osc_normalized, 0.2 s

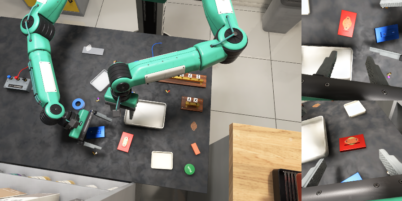R 784 -22 69, 7 81 -59, 100 -9 0, 110. L 704 48 132, 28 -3 -96, -6 -100 1, 60. Base. Camera 904 203 880, -35 -7 -94, -20 98 0

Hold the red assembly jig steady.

[0.031, 0.025, -0.034, 0.000, 0.000, 0.000, -1.00, 0.182, 0.042, -0.154, -0.006, -0.101, -0.024, -0.09, 0.000, 0.000, 0.000]
